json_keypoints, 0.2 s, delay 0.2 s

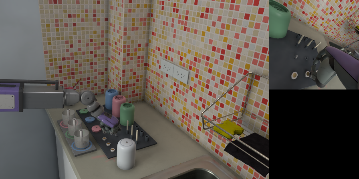R 667 -376 62, 0 0 -100, 61 -79 0, 0, tips 18 37 104, 20 55 103, 6 32 75, -8 28 68, -17 31 59. Base. Camera -36 -1105 746, 70 59 -40, 66 -75 5
{"arm": {"points": [666.8, -376.3, 181.5, 661.1, -368.2, 61.5, 673.3, -384.0, 61.5], "thumb": [18.0, 37.4, 104.2], "index": [19.7, 55.3, 103.4], "middle": [6.5, 32.4, 74.7], "ring": [-7.9, 28.2, 67.6], "little": [-16.8, 30.8, 59.1]}, "base": [0.0, 0.0, 0.000]}

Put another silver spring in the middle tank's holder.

{"arm": {"points": [630.0, -284.6, 215.6, 625.5, -275.5, 95.6, 634.6, -293.3, 95.6], "thumb": [18.0, 40.0, 102.0], "index": [20.3, 51.4, 101.4], "middle": [6.4, 32.3, 73.6], "ring": [-7.9, 29.1, 64.9], "little": [-16.0, 30.6, 60.3]}, "base": [-0.1, -0.1, 0.000]}
